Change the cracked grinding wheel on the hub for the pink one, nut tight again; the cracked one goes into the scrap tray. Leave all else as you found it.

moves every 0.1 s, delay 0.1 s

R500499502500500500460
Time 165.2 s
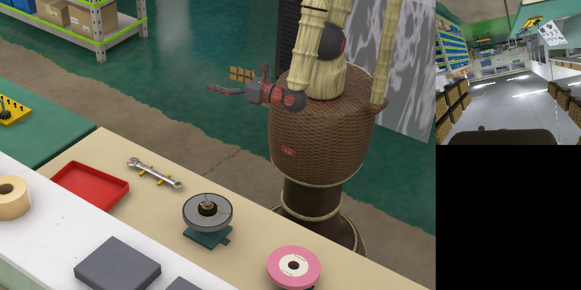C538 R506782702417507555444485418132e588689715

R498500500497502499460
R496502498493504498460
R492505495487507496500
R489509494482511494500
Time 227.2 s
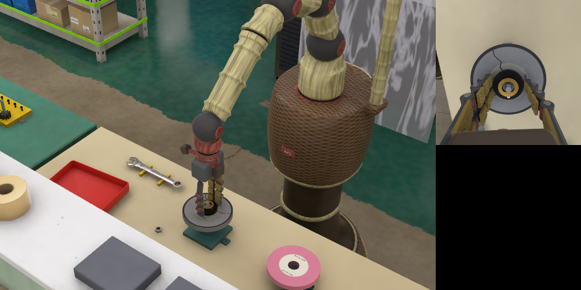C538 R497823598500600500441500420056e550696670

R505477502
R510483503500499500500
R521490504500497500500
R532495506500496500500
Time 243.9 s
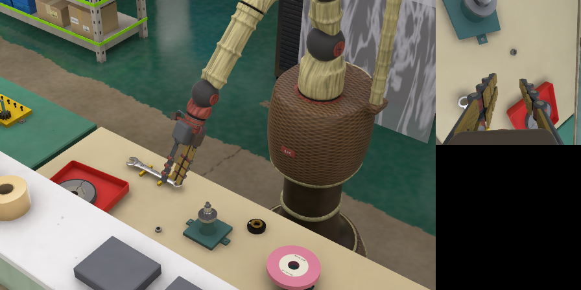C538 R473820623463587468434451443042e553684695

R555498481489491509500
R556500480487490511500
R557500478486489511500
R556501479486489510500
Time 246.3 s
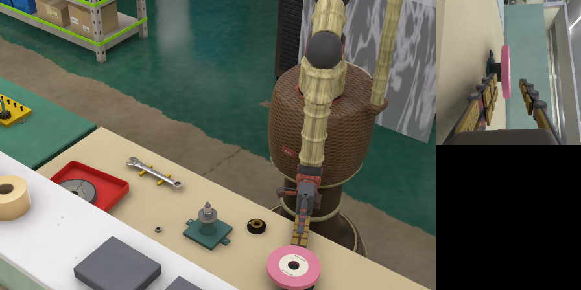C538 R564840581478505403499400495042e582732664

hold
hold
R498499502
hold
R499499501499500500500
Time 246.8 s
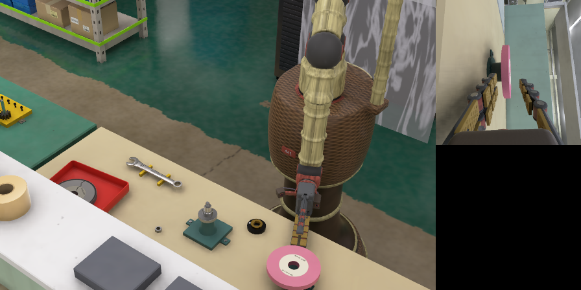C538 R563840582478506403499400494042e582732664

R500498501
hold
hold
R497499493500500500496
R494500484
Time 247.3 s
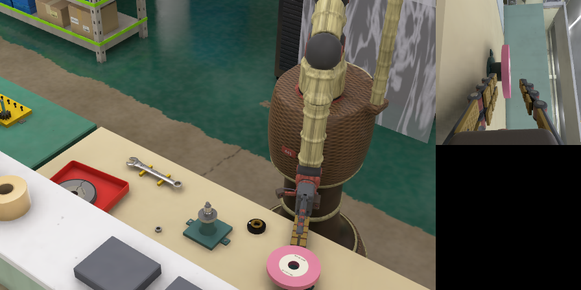C538 R563840581478505403499400495042e581733664

R492500475
R493500474
R494499477
R496499484501500500461
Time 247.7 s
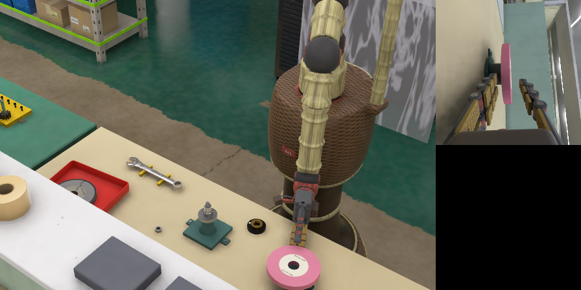C538 R560841572478505403499400496039e580735661

R498498491
R499497495500500500500
hold
R499498500
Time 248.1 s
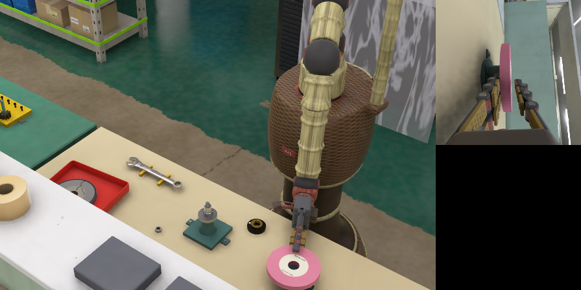C538 R559841567478505403499400495019e580735660

hold
hold
hold
R500489501
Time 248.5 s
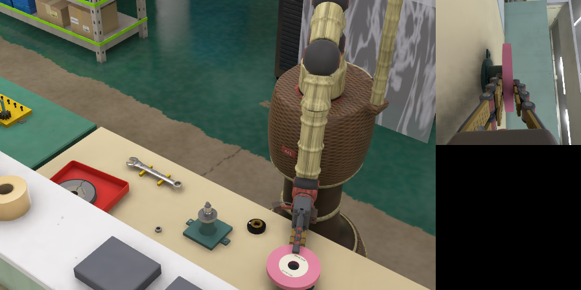C538 R559841567478505403499400495015e580736659

R500480501
R499469501
R497466504
R489467510497502501500
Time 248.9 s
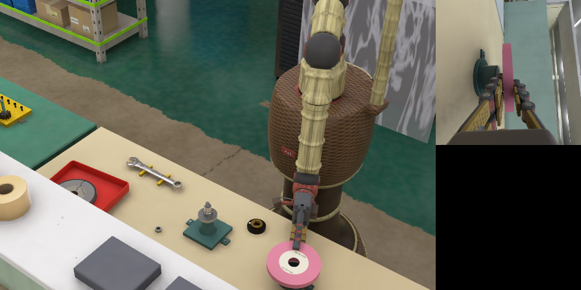C538 R559836567478507403498400493015e580729662

R480470516497504501500
R470474523496506501500
R462477529496508501500
R458481534497509501500
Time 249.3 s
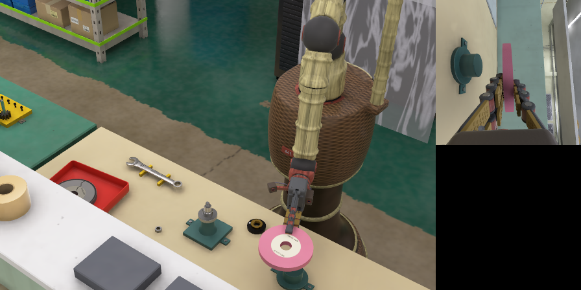C538 R552825573474506404499400495015e578720668

R456484535497510501500
R456487535497510501500
R455489535496510501500
R455491536497511501500
